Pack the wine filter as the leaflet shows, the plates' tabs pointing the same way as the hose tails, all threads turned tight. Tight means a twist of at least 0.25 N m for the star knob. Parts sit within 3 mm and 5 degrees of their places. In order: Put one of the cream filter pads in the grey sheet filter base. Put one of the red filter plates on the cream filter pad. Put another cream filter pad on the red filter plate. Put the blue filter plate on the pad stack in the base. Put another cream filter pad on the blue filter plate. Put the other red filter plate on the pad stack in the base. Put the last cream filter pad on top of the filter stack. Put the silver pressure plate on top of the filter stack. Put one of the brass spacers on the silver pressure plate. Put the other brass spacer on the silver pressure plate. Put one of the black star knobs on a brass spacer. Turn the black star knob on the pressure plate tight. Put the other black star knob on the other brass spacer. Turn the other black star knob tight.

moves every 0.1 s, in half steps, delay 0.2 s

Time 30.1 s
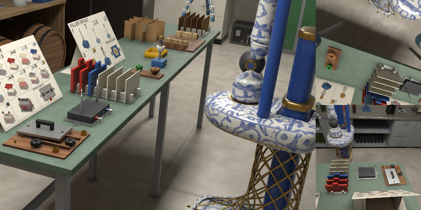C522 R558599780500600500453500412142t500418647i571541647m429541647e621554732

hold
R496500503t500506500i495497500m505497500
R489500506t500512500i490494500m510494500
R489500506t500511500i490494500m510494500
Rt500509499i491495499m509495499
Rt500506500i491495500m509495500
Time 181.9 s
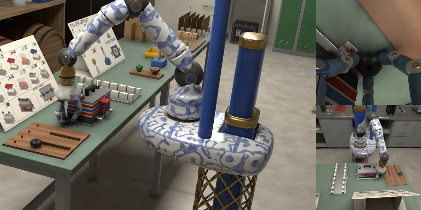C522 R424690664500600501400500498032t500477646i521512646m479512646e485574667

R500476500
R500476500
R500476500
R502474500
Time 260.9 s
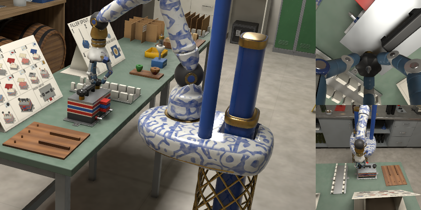C522 R448663707501600499405501530030t500477646i520511646m480513646e509560673

R502500504502606498500i472488484m525483485
R502502504502606498500
R502502502502606500500
R504500502502606500500e490504478
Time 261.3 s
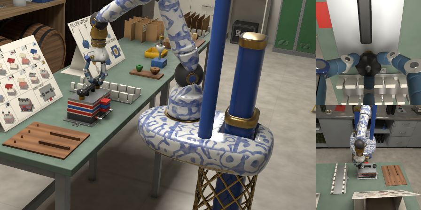C522 R448663707501600499455501589030t500477646i520510646m480513646e507560670

R504500502500606500500
R504500502500606498500
R504500504502604498500
R504500502502604498500
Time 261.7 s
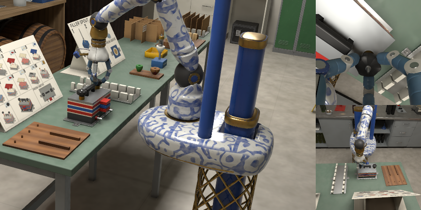C522 R448663707500600498534501594030t500477646i520510646m480512646e505561665

R504500502502606500500
R504500502502606500500e480516466
R504500502502606498500
R502500502502604498500i473490485
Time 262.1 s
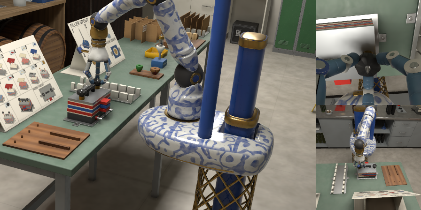C522 R448663707500600499592500540030t500476646i520510646m479512646e502564659

R502500502502598500500
R502500502500560500500
R502500502500520500500
hold
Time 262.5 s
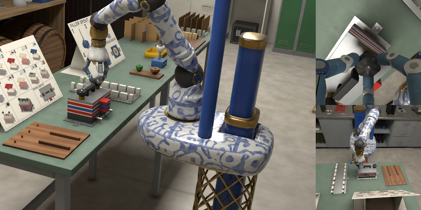C522 R448664707500600499595499468030t500476646i519510646m479512646e498567653

hold
R502498502t500511496i486494494m514491494
R502494502t500501500i499500500m501500500
R502488502t500499500i501500500m499500500
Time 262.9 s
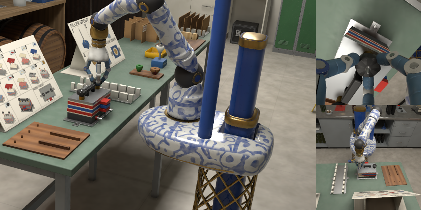C522 R448664707500600499594499465031t500476646i519510646m479512646e498567653

R502480502500494500500t500499499i501501499m499501499
R502484500500456500500t500499499i501501499m499500499
R500496500500418498500t500498500i503502500m498501500
R498500500498402498500i504502500
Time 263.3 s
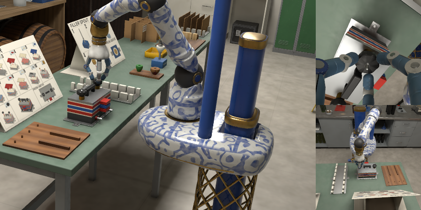C522 R449661707500600499598500479034t500475646i521511646m477513646e500565654

R498500500498398500500t500498500
R500500500498398502500i502502501
R500500500498398502500
R500500500498400500500t500499501
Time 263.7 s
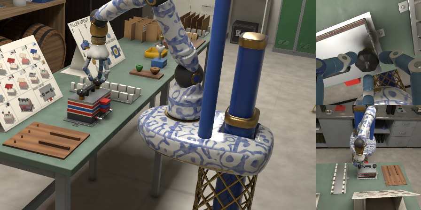C522 R448661707501600499585500553040t500472646i524513646m476514647e504562662

R500500500500400500500
R500500500500400500500
R500498500498398500500e508496514
R500500500498398500500
